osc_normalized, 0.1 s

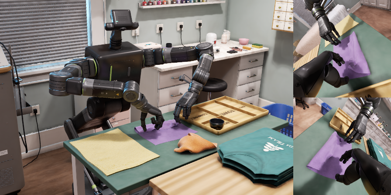R 511 -93 48, 0 0 -100, 19 98 0, 44, tips 15 17 124, 24 76 125, 6 76 125, -10 41 66, -21 40 58. L 518 93 48, 0 0 -100, -16 99 0, 45, tips 15 -17 124, 24 -76 126, 6 -77 125, -10 -40 65, -21 -40 59. Base. Camera 1704 -1001 738, -76 56 -34, 59 81 1

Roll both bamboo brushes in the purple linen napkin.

[0.099, 0.004, -0.036, 0.000, 0.000, 0.000, 0.09, 0.000, 0.000, 0.000, 0.000, 0.000, 0.000, 0.000, 0.000, 0.000, 0.000, 0.000, 0.000, 0.000, 0.000, 0.000, 0.107, -0.016, -0.037, 0.000, 0.000, 0.000, 0.07, 0.000, 0.000, 0.000, 0.000, 0.000, 0.000, 0.000, 0.000, 0.000, 0.000, 0.000, 0.000, 0.003, 0.007, 0.009, 0.000, 0.000, 0.000]
